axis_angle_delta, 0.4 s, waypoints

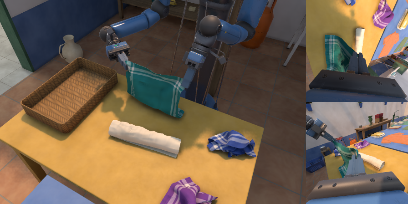R 517 -168 213, 54 83 -14, 84 -55 -1, 2. L 514 98 224, 55 -7 -83, 83 3 55, 5. Base. Camera 1155 291 810, -61 -32 -72, -48 88 2

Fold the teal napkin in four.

right position: 3.2 0.0 -3.2; rotation: -0.33 0.90 0.30 4.9; gripper: 0.0
left position: 3.4 0.0 -3.1; rotation: 0.02 0.99 -0.11 4.1; gripper: 0.0
base: 0.0 0.0 0.0
